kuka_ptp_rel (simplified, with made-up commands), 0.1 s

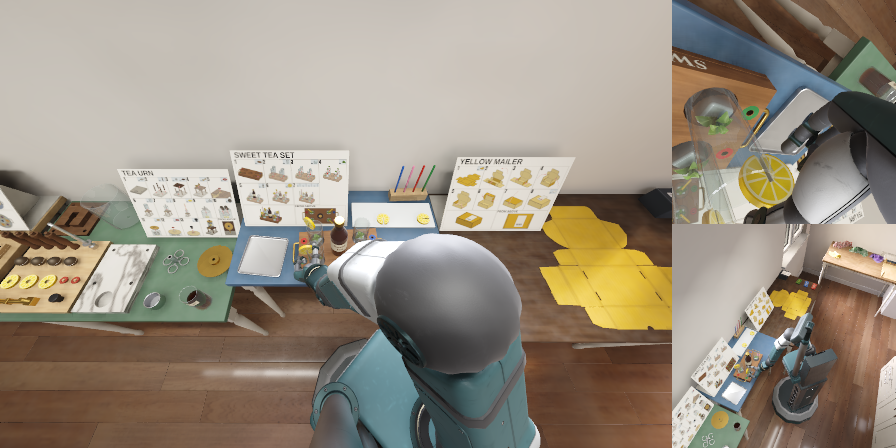R joints -85 29 135 -33 -117, 143 506 135, 60 73 -31, -69 28 -67, 42, tips 15 8 124, 15 85 126, 6 44 74. Torso joints 674. Base. Head 44 57. Camera -10 222 792, 38 38 -84, 70 -71 0

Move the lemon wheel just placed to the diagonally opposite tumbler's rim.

PTP_REL {A1 -0.03, A2 -0.79, A3 -1.05, A4 3.76, A5 2.25}
